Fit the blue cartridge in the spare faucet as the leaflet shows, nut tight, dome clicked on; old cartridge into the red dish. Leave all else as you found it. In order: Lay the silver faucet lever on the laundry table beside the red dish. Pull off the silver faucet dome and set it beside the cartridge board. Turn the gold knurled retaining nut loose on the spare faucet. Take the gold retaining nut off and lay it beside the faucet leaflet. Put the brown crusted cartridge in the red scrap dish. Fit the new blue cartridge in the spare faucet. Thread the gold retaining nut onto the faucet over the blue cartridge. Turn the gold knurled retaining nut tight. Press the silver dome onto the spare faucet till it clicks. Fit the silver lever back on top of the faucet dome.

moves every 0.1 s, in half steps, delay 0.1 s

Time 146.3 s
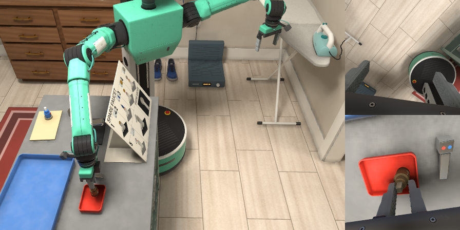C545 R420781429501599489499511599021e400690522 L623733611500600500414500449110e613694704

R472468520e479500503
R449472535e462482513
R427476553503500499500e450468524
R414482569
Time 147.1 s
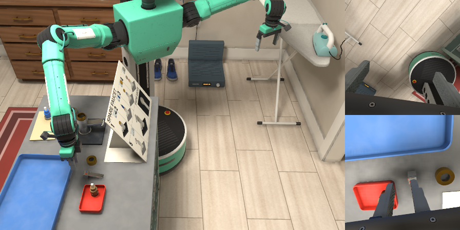C545 R397772450500600491498509600028e368676540 L622733611500600500414500449110e613694704

R416494588504500500500
R418494589e455472554
R422496591504498502500e463470557
R425494592504498502500e466470559
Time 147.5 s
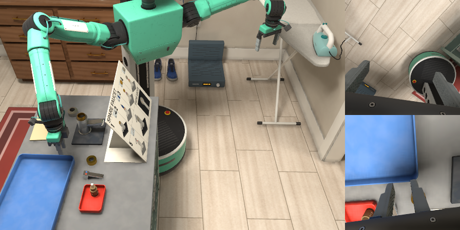C545 R380771468501600493497507600028e352671555 L622733611500600500414500449110e613694704

R426496595e472468560
R427496598504500500500e481462562
R431496600
R434498601504500502500
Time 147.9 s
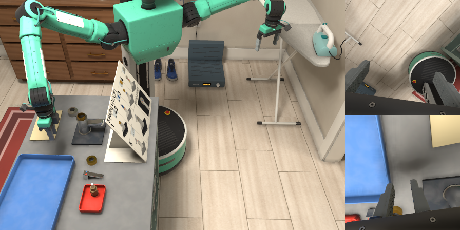C545 R367770488501600495496505600028e343665572 L623733611500600500414500449110e613694704

R436500602
R440500604504500502500e504460564
R443500606504498500500e508460564
R447502608
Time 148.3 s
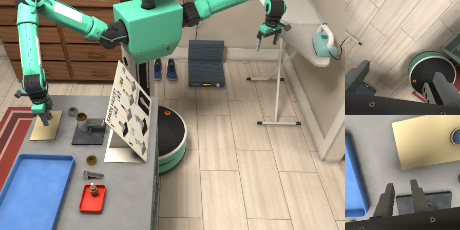C545 R355769509500600496495504600028e340659589 L623733611500600500414500449110e613694704

R451506608504500500500
R455510605
R465516590504498502500
R475520568504498502500
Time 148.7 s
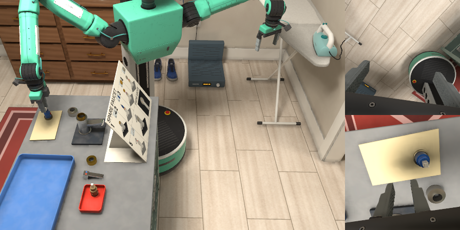C545 R346771531500600498494502600028e340655605 L623733611500600500414500449110e613694704

R486516538
hold
hold
hold
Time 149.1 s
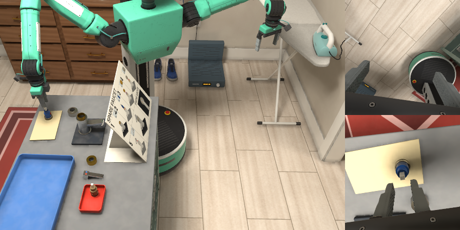C545 R344773538500600499493501600028e340654607 L623733611500600500414500449110e613694703

R490522502
R486540502
R488544501
R491534500e512496457
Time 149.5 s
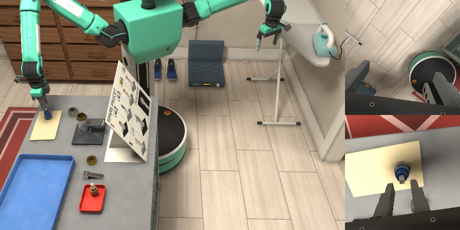C545 R343778538500600500494500600028e338657603 L623733611500600500414500449110e613694704

R496524500e516492463
R497514501e514492471
R497508501e512492481
Re512490484
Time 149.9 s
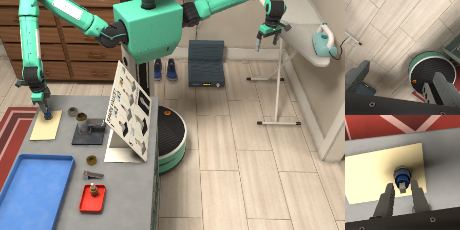C545 R343782538500600500494500600028e338657600 L623733611500600500414500449110e613694704

R496502500500500500500
R496502500500500500472
hold
hold
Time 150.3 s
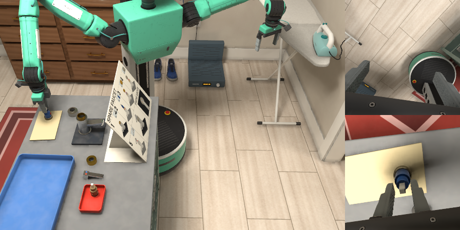C545 R343782538499600500494500600015e338657600 L623733611500600500414500449110e613694704

hold
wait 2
R496496500
R496488500
R496480500
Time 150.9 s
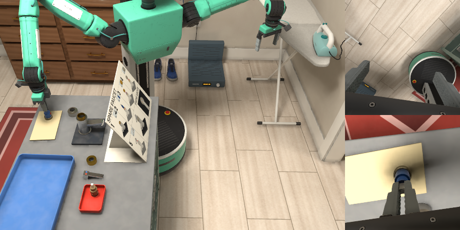C545 R343781538499600500494500600008e339657601 L623733611500600500414500449110e613694704

R498470499
R512456495500502500500
R529444487
R546438478501502498500e513486515
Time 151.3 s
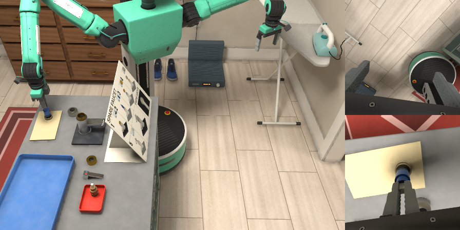C545 R345773537499600499494501600008e341653605 L622733611500600500414500449110e613694704

R560438474501502498500e487512518
R567442468e471530508
R570448468500502500500e463542489
R573454465e463550466
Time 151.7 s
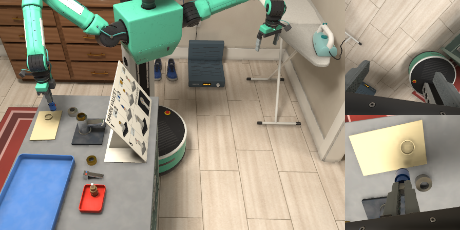C545 R359760531500600500496500600008e335659610 L623733611500600500414500449110e613694704

R577458462501502498500e483530445
R579464461501504498500
R584470461
R587482460499502497500
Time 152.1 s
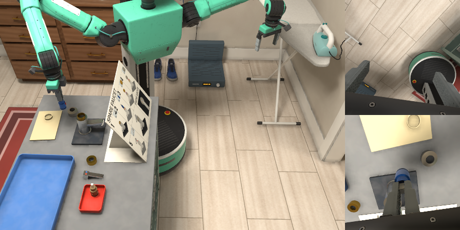C545 R376751523500600501498499600008e334663601 L622733611500600500414500449110e613694703

R581494462499502497500
R563510471
R544520479499502497500
R521518490
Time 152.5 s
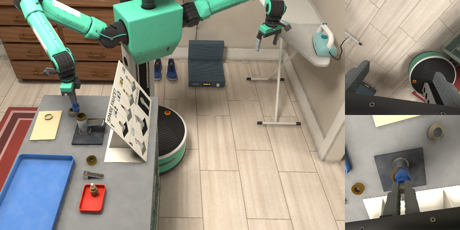C545 R393750516500600501499499600008e336664587 L623733611500600500414500449110e613694704

hold
hold
hold
R493508501
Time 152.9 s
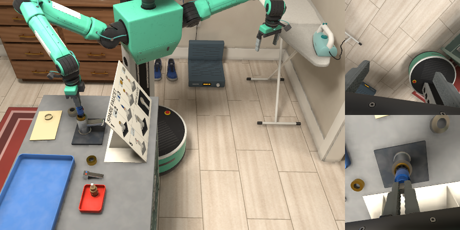C545 R395752515501600500500500600008e336665586 L622733611500600500414500449110e613694704

R491514500
R491516500
R493514501
R495512502
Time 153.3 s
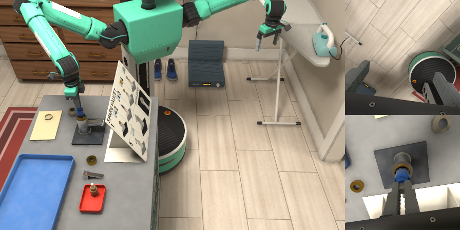C545 R394754515501600500500500600008e336666585 L623733611500600500414500449110e613694704

R495512502
R495514502
R495518502e520492470
R495520502e519494467
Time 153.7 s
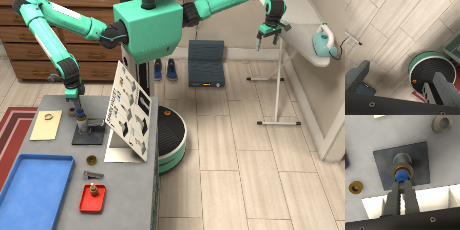C545 R394757515501600500500500600008e337666584 L623733611500600500414500449110e613694704

R495520502
R495518502
R495516502
R495514502
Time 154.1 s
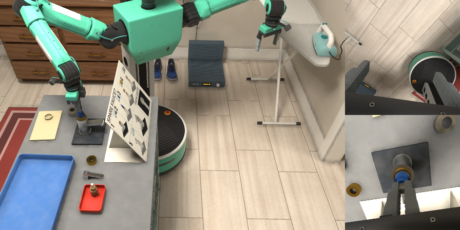C545 R394761515501600500500500600008e337666583 L623733611500600500414500449110e613694704

R495512502
R495512502
R495510502
R495508502
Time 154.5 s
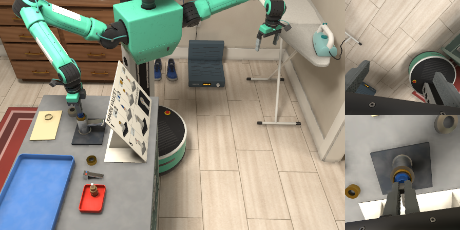C545 R394763515501600500500500600008e337667582 L623733611500600500414500449110e613694704

R496506500
hold
hold
hold
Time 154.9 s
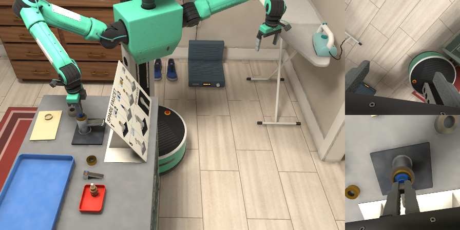C545 R394763515501600500500500600008e337667581 L623733611500600500414500449110e613694704

R495504502
R495504502500500500513
R495502502
hold
hold
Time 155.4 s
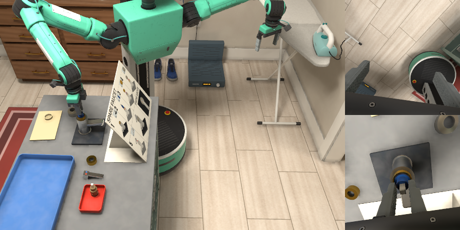C545 R394763515501600501500499600021e337667581 L623733611500600500414500449110e613694704

R495500502
R495494502
R495486502
R495476502
R490470497500500500539
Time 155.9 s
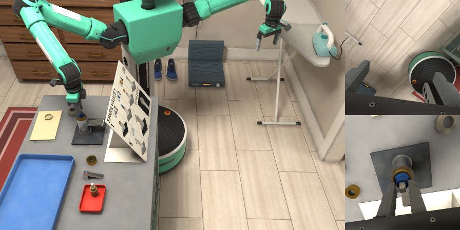C545 R394761515501600501500499600021e337666583 L623733611500600500414500449110e613694704

R473470482
R452476465
R433488442
R425500422e507522450
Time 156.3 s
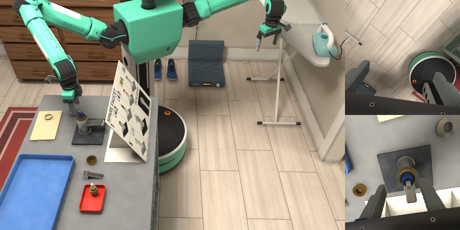C545 R388755510501600500500500600060e335668584 L623733611500600500414500449110e613694704

R431514410e511530432
R444526405e516538419
R471540405e523546404
R500554406e536546395
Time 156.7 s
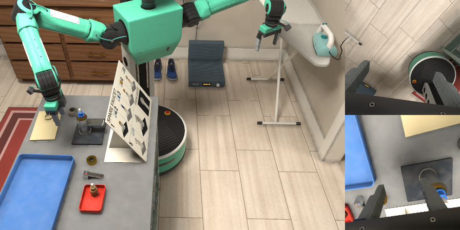C545 R376758491501600501500499600060e336677571 L623733611500600500414500449110e613694704

R533564420e552536394
R558570437e568520398
R579568454
R589566468498498499500
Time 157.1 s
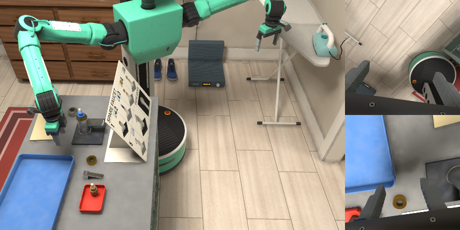C545 R387773474500600501501499600060e345683553 L623733611500600500414500449110e613694704

R595566480
R593566488
R579560494
R560550501
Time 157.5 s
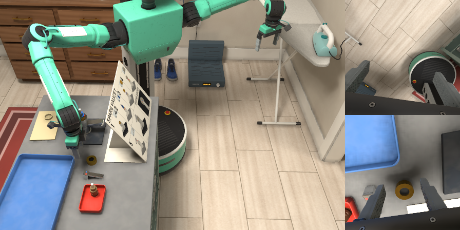C545 R403784470500600501500499600060e359684541 L623733611500600500414500449110e613694704

R532532503
hold
R498502504498500499500
hold
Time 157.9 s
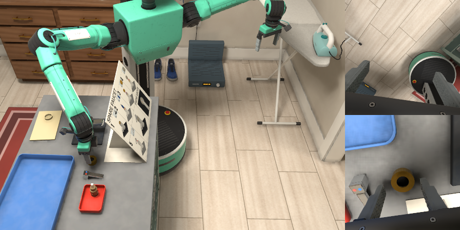C545 R410789470501600501500499600060e362685538 L623733611500600500414500449110e613694704

hold
hold
hold
R496518500
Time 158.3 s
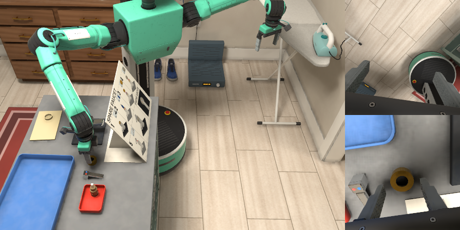C545 R410789470501600500500500600060e362684538 L623733611500600500414500449110e613694704

R496534498
R496538498
R497532501
R496522503
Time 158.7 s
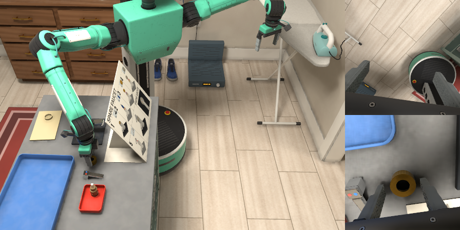C545 R410795470501600500500500600060e364687536 L623733611500600500414500449110e613694704

R496512503
R497504501
hold
R496502500
